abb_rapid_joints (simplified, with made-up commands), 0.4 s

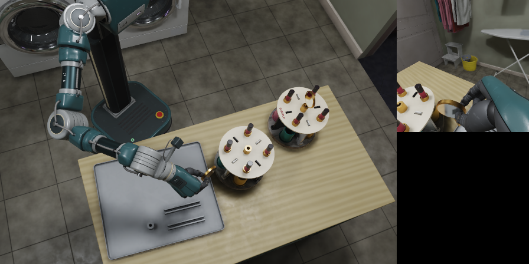R joints 55 49 -34 80 74 -60 40, 691 -243 1064, 13 64 -76, 98 -21 0, 0, tips 15 38 124, 16 56 125, 7 45 63, -10 43 56, -22 42 51. Torso joints 721. Base. Camera 853 -566 2175, -23 35 -91, 75 66 7
MoveAbsJ [54.8,48.6,-34.4,80.0,74.1,-59.7,39.9], v10, fine, tool0;
g_MoveTo 0.0;
Set_thumb [14.6,37.8,123.5];
Set_index [16.1,55.7,124.8];
Set_middle [6.7,45.3,62.9];
Set_ring [-9.9,42.9,55.9];
Set_little [-21.8,41.7,50.9];
Set_torso [720.7];
Set_base [0.0,0.0,0.0];

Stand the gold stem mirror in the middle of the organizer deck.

MoveAbsJ [60.8,39.2,-38.7,80.6,65.9,-62.4,48.2], v300, fine, tool0;
g_MoveTo 0.1;
Set_thumb [17.0,52.5,117.6];
Set_index [19.1,40.5,118.8];
Set_middle [6.6,44.9,63.0];
Set_ring [-10.0,43.2,55.8];
Set_little [-21.3,41.3,51.1];
Set_base [0.0,0.2,0.0];
